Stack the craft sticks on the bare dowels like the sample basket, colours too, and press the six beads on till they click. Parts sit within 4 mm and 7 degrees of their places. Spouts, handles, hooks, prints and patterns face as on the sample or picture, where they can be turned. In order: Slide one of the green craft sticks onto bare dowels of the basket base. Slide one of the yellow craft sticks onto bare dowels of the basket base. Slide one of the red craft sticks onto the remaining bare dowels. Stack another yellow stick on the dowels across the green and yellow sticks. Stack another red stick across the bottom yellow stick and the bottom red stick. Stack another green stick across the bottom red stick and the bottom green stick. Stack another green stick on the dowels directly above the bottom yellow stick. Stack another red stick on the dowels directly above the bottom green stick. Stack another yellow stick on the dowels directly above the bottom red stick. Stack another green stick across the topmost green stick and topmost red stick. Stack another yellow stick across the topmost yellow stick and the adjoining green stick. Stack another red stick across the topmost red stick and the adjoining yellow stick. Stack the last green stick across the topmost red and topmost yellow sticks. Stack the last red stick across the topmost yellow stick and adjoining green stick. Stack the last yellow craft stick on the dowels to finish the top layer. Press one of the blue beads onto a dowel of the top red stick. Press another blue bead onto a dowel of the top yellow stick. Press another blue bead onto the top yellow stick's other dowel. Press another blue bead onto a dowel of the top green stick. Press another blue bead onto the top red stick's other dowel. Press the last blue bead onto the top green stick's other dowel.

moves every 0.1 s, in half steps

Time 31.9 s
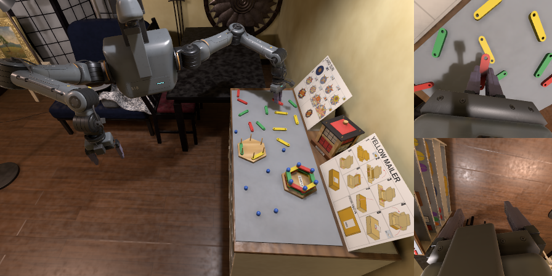C548 R385685388500600500404500472094e320600421 L599732532514598484424500435017e530642580

L446490406500488500500e507510496
L446490406500488502500e516512486
L446490406500488502500e522510477
L447490408500490500500e524506471
L446490406500490500500e528506464
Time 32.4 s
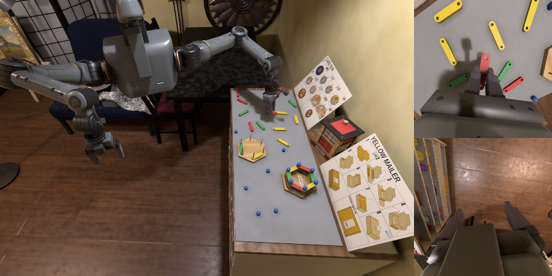C548 R385685388500600500404500472094e320600421 L584729506515598486432500427017e534645576

L446488406500488502500
L446488406500488502500
L447490408500488500500
L445492408500488500500
L446494406500488500500
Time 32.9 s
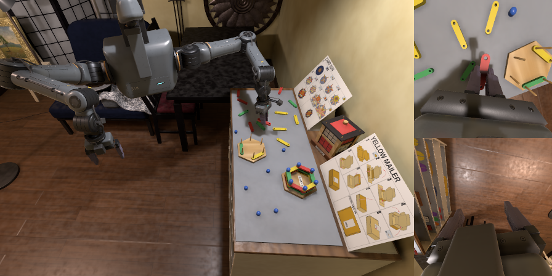C548 R385685388500600500404500472094e320601421 L567726478517598488441500419017e544645559

L447500408500488500500
L450506413500488500500
L457508427500490502500
L471506451500494500500
L486504476
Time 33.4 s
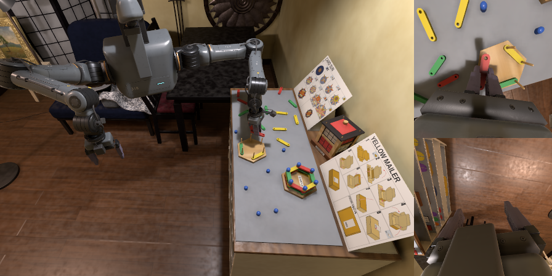C548 R385685388500600500404500472094e320601421 L555728459518598489448500414017e551646538

L494502492
hold
L500500500
hold
L500504500500498500500
L502510499
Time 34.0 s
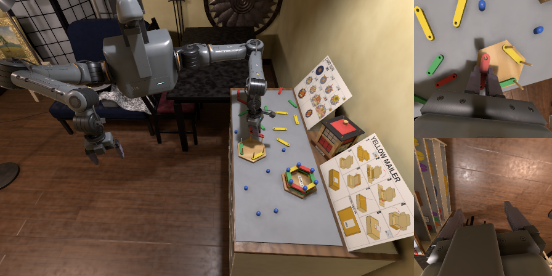C548 R385685388500600500404500472094e320601421 L555728458518598490449500414017e551646536

L502514499500498502500
L500516500
L500524500
L500536500
L500546500
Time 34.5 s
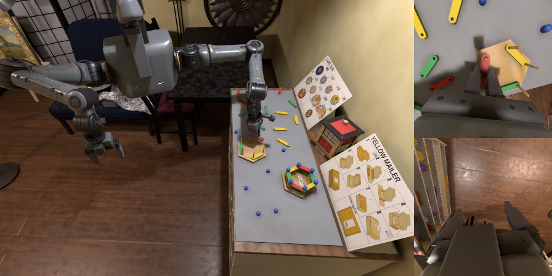C548 R385685388500600500404500472094e320601421 L555736458517598490450500414017e551647535

L500552500
L500544500
L500528500
L500516500
hold
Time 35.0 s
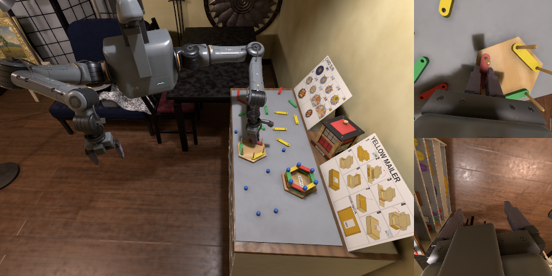C548 R385685388500600500404500472094e320601421 L555745458517598489450500414017e551649533

hold
hold
L500500500500500500515
hold
hold
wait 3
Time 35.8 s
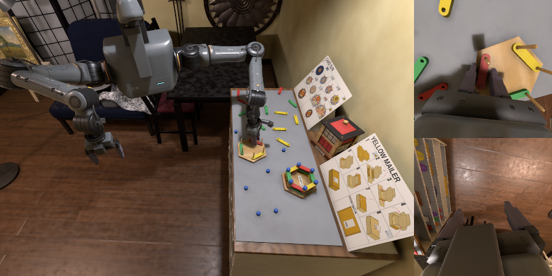C548 R385685388500600500404500472094e320601421 L555745458517598489450500414032e551649533

L500492500
L500480500
L502460500
L502436500500502500500
L518430501503506505500
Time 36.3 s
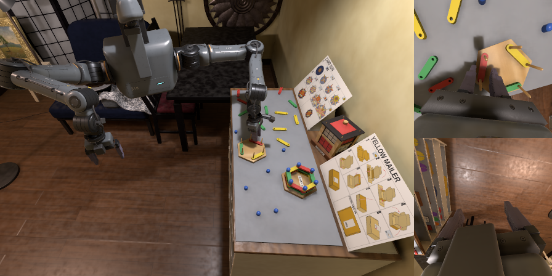C548 R385685388500600500404500472094e320601421 L556734458517598489448499414032e551647535

L547446502506512510500
L572476502508514510500
L586506503508514510500
L590524504508514510500e505498464
L594528505508514508500e506498454
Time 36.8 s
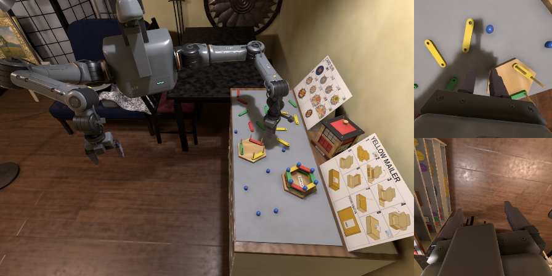C548 R385684388500600500404500472094e320600421 L577732459506600495438500422032e552646531

L590530502506512508500e504502443
L582534502506512508500
L565532504505510505500
L543526503504506501500
L522516502502504500500
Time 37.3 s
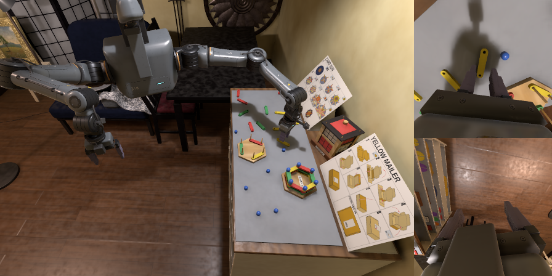C548 R385684388500600500404500472094e320600421 L594740459500600500431500428032e552648515

hold
L502502500
hold
hold
L500508500
L500518500500498498500
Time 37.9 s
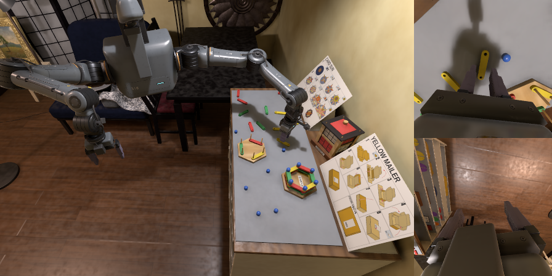C548 R385685388500600500404500472094e320600421 L595741460500600500431499428032e551649514

L500528500
L500534500
L500528500
L500520502
L500510500
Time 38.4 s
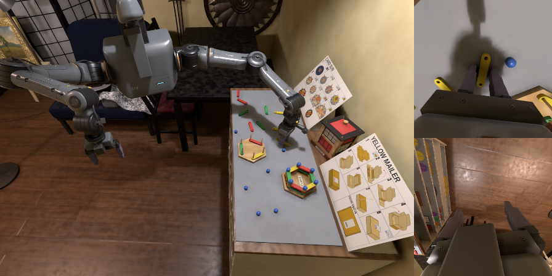C548 R385685388500600500404500472094e320600421 L595748460500600500431500427032e551652512

hold
hold
L500500500500500500468
hold
hold
hold
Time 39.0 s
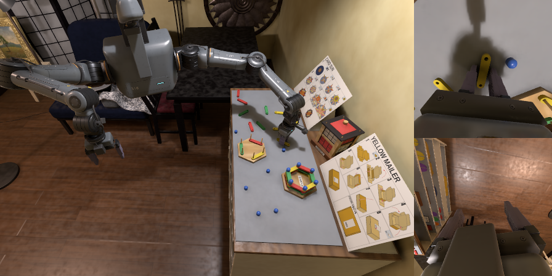C548 R385685388500600500404500472094e320600421 L595749460500600500431500427029e551652512

hold
hold
L500498500
L500486500
L500468500
